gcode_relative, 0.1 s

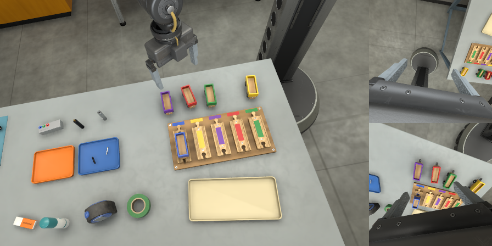R 337 -546 156, 12 6 -99, -58 82 -2, 110. L 457 -17 319, 0 0 -100, 0 -100 0, 110. Camera 728 -514 687, -41 -4 -91, 7 99 -8

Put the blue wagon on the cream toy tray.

T1 G91 G1 X5.9 Y5.0 Z-3.8 A-0.5 B-0.5 C4.3 S110.0
